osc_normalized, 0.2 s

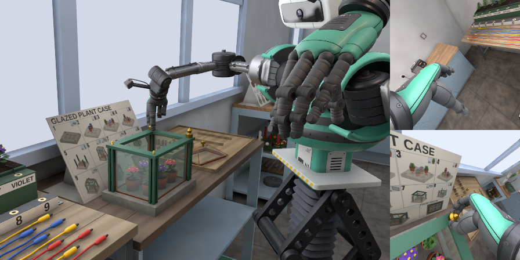R 434 -397 209, 0 0 -100, 1 -100 0, 17, tips 14 31 124, 24 63 125, 6 63 125, -10 43 56, -22 42 51. L 299 484 450, 0 1 -100, -91 -42 0, 96, tips 15 12 123, 21 -106 124, 4 -106 125, -13 -107 122, -28 -104 102. Base. Camera 528 887 550, -19 -95 -26, -98 18 5

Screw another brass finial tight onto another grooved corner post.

[0.000, 0.000, 0.000, -0.001, -0.002, 0.014, 0.94, -0.010, -0.076, 0.026, 0.012, 0.038, 0.014, 0.001, 0.035, 0.012, 0.000, 0.000, 0.000, 0.000, 0.000, 0.000, 0.000, 0.000, 0.000, 0.000, 0.000, 0.000, -1.00, 0.000, 0.000, 0.000, 0.000, 0.000, 0.000, 0.000, 0.000, 0.000, 0.000, 0.000, 0.000, 0.000, 0.000, 0.000, 0.000, 0.000, 0.000]
